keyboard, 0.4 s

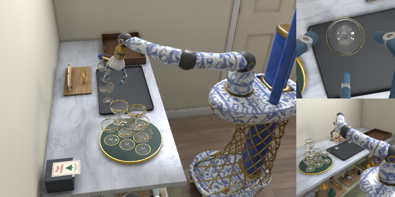R -191 980 1469, -34 94 2, 49 16 85, 97, tips 0 -57 146, 49 28 147, -48 28 146. Camera 1135, 1 60 80, 100 -1 0

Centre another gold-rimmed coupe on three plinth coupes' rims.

> a3 f22 x1
